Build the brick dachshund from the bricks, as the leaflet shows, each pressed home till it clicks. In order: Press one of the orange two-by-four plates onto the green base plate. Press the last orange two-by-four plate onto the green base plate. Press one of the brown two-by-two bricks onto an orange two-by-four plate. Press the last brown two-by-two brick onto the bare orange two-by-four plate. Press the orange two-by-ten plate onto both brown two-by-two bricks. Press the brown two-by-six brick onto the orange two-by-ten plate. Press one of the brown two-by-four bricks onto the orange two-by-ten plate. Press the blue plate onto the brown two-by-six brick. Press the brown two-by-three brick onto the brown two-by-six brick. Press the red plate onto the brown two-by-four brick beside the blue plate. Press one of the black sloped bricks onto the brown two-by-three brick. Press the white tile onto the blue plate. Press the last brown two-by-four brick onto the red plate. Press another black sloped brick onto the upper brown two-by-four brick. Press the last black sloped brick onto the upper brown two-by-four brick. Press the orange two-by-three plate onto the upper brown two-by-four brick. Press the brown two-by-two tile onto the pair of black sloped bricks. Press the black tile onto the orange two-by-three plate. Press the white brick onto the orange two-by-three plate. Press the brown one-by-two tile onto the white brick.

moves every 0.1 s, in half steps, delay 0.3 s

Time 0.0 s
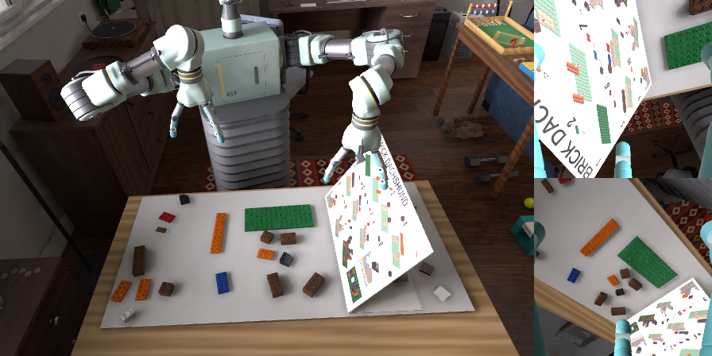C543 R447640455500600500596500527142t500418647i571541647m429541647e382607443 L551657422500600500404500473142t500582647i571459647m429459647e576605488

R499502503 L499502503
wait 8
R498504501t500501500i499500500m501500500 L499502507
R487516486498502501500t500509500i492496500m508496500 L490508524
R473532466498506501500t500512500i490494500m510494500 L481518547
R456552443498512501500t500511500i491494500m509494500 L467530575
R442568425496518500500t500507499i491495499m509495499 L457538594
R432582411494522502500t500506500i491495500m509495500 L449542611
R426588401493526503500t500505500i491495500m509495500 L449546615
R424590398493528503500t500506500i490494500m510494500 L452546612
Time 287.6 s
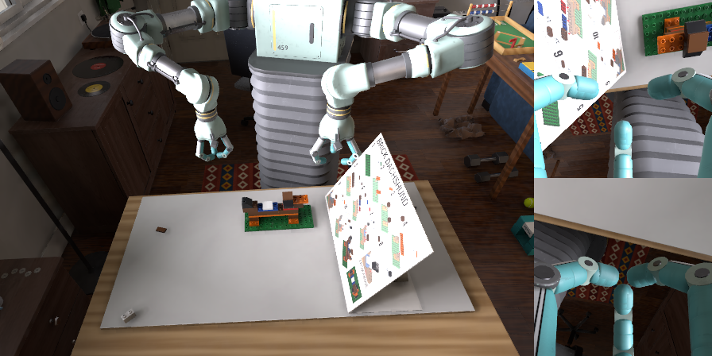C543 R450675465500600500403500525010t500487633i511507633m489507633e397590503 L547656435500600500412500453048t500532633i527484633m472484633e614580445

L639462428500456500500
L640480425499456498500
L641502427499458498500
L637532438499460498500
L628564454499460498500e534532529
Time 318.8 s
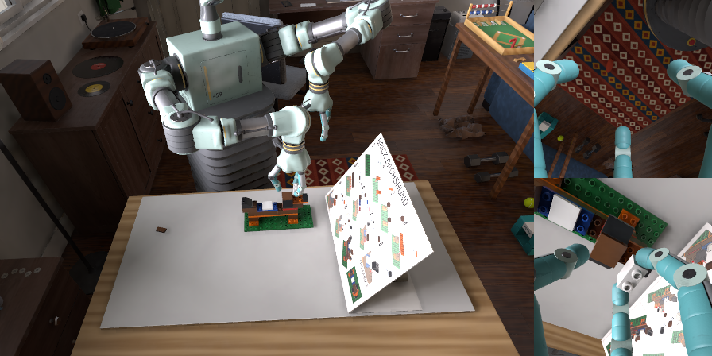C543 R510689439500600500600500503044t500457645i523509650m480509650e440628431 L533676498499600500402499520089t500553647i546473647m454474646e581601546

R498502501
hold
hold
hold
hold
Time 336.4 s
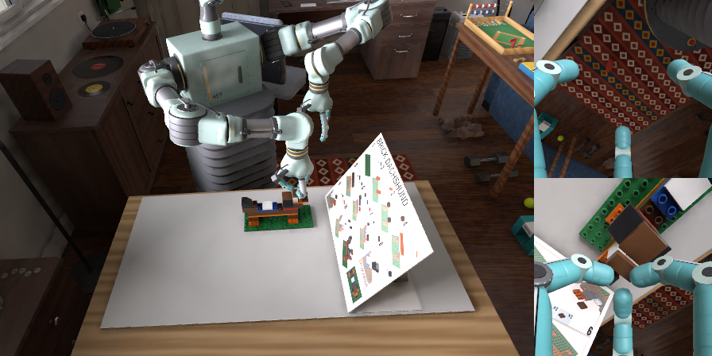C543 R513692440500600500472500596014t500483632i512507632m488507632e443623433 L533676498499600500402499520089t500553647i546473647m454474646e581601546

R498516501t500502500i499500500m500500501
R497516499t500502499i497498499m503499499
R496516500t500499502i504502503m496502503
Rt500498503i504502504m497502502
Ri505503504m496502502
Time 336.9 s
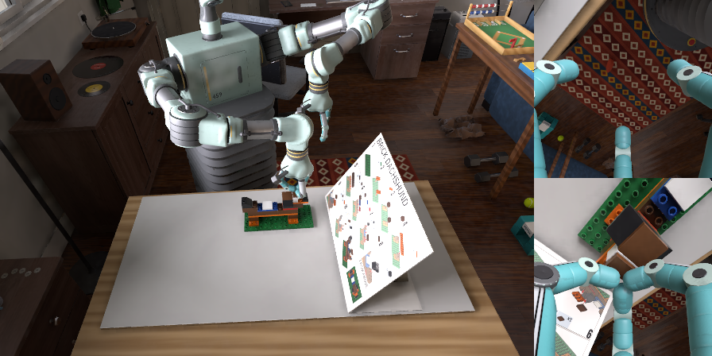C543 R513694440500600500472500596004t500488630i508505629m492505631e444624433 L533676498499600500402499520089t500553647i546473647m454474646e581601546

Rt500497504i505503505m496502503
Ri506503505m496502503
R496504502
R496496502t500496503i506503504
R496482502t500496504i506503504m501500500
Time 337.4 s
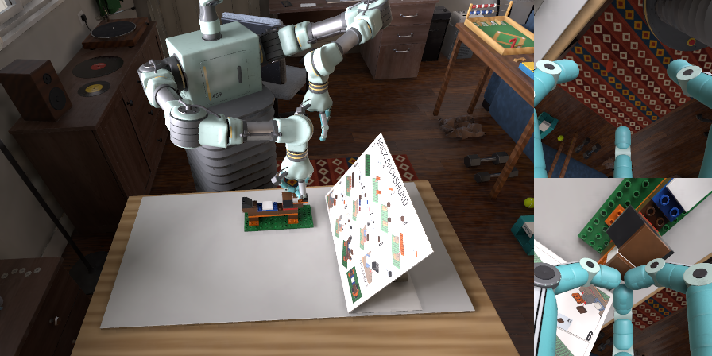C543 R513695440500600500472500596006t500489631i509505631m490506631e444624433 L533676498499600500402500520089t500553647i546473647m454474646e581601546

R496470502
R502458506t500499501i501501501m501499499
R505456513t500501498i497499498
R508468514t500502498
R504482509
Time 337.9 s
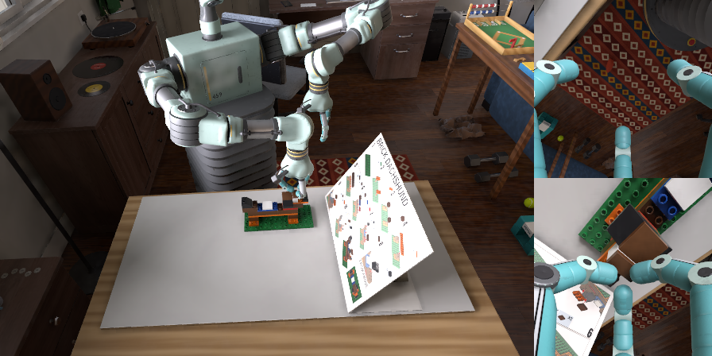C543 R513691440500600500472500596014t500485635i515508635m488507633e444621433 L533677498499600500402499520089t500553647i546473647m454474646e581601546

Rt500501499i499499499
hold
hold
hold
R484482498t500491500i507504500m493504500
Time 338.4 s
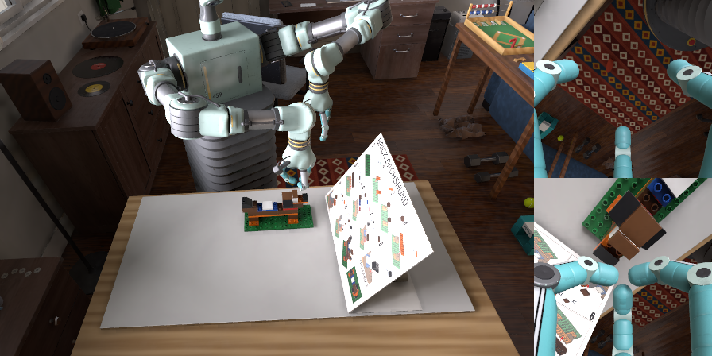C543 R515686442500600500472500596011t500487633i512507633m488506633e445619434 L533676498499600500402499520089t500553647i546473647m454474646e581601546

R469462494t500483501i514508500m486509500
R445442484t500481504i520512507m480512507
R426438479t500479512i519511513m480512513
R412438477t500477512i521512512m478512512
R407442474t500483508i515509507
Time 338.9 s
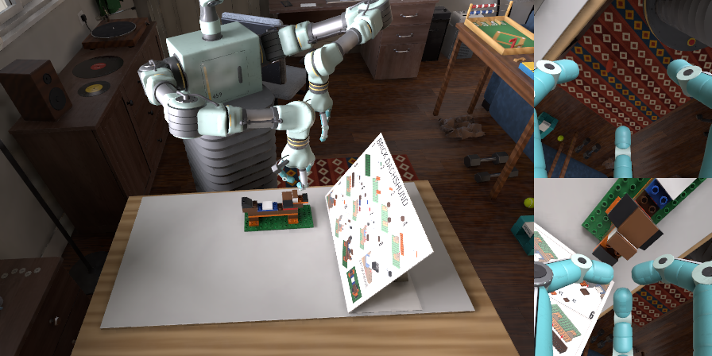C543 R511681441500600500472500596040t500472634i524514635m476514635e441615433 L533676498499600500402499520089t500553647i546473647m454474646e581601546

R408444474m492505502
R409448475
R416456477
R426464479t500498500
R441480484
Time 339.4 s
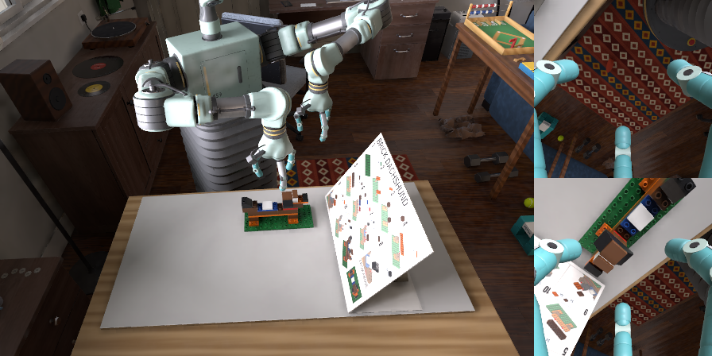C543 R493669435500600500472500596088t500449647i545526647m455526647e422606428 L533676498499600500402499520089t500553647i546473647m454474646e581601546

R456492488t500499500
R474502494
hold
hold
hold
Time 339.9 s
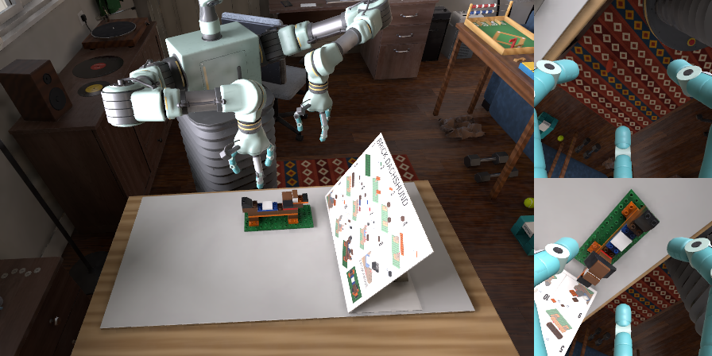C543 R481664432500600500472500596090t500447647i546527647m455526647e410603427 L533676498499600500402499520089t500553647i546473647m454474646e581601546

hold
hold
hold
hold
hold
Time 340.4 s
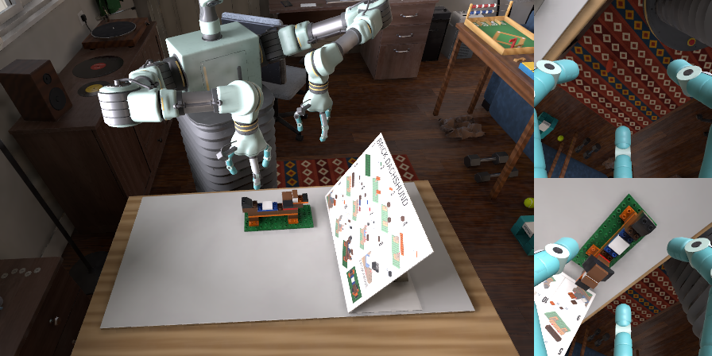C543 R481664432500600500472500596090t500447647i546527647m455526647e410603427 L533676498499600500402499520089t500553647i546473647m454474646e581601546

hold
hold
hold
hold
hold
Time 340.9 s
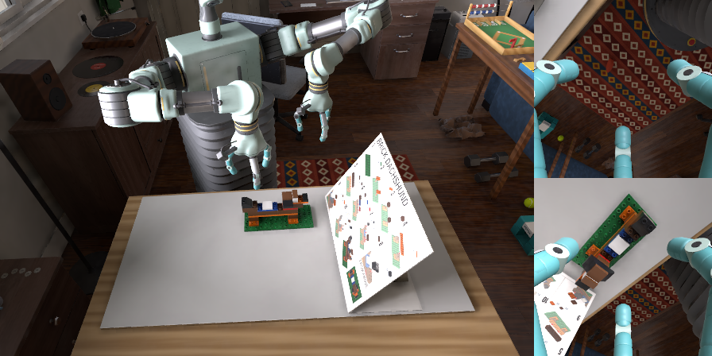C543 R481664432500600500472500596090t500447647i546527647m455526647e410603427 L533676498499600500402499520089t500553647i546473647m454474646e581601546

done
